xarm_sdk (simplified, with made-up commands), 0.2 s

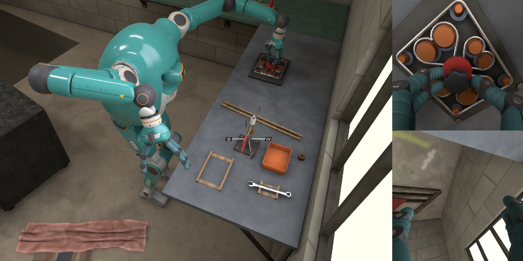R 367 -496 273, 41 -33 -85, 89 34 30, 126, tips 0 -75 146, 12 74 147, -12 74 147. L 506 518 67, 0 -1 -100, -76 65 0, 39, tips 0 28 146, 12 -27 146, -12 -27 147. Base. Camera 660 -964 1075, -25 61 -75, 92 40 2
right.set_servo_cartesian([367.4, -495.6, 273.0, 160.9, 25.7, 102.2])
right.set_gripper_position(850)
right.move_thumb(0.0, -74.9, 145.6)
right.move_index(11.5, 73.7, 146.7)
right.move_middle(-11.5, 73.7, 146.7)
left.set_servo_cartesian([505.7, 517.8, 66.8, -179.9, -0.3, -130.7])
left.set_gripper_position(260)
left.move_thumb(0.0, 28.3, 145.7)
left.move_index(11.5, -27.5, 146.4)
left.move_middle(-11.5, -27.3, 146.8)
base.move(0.0, 0.0, 0.0)

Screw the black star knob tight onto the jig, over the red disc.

right.move_middle(-11.5, 73.6, 146.8)
left.set_servo_cartesian([505.7, 518.2, 66.7, -179.9, -0.4, -131.0])
left.set_gripper_position(251)
left.move_thumb(0.0, 25.9, 145.7)
left.move_index(11.5, -25.6, 146.4)
left.move_middle(-11.5, -24.9, 146.7)
